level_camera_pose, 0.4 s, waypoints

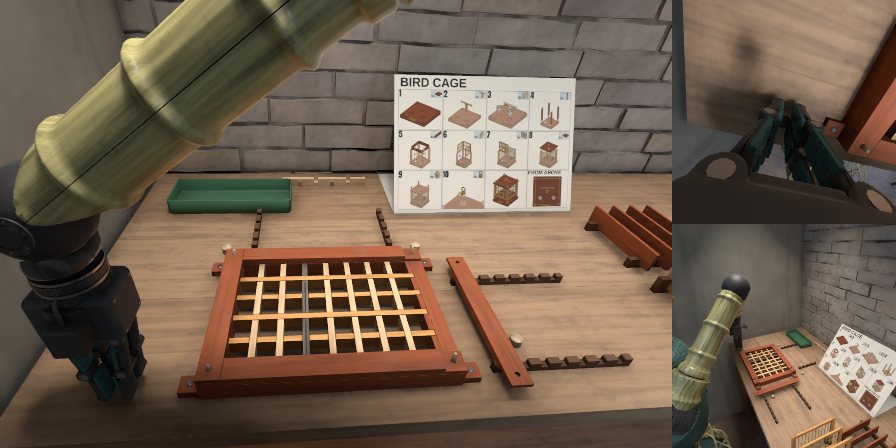R -241 411 266, 1 100 -1, 100 -1 8, 13. Camera 450, 2 57 82, 100 -4 0
R440603317501600499600499508013

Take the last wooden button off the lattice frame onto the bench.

R439608316500600500600500508000
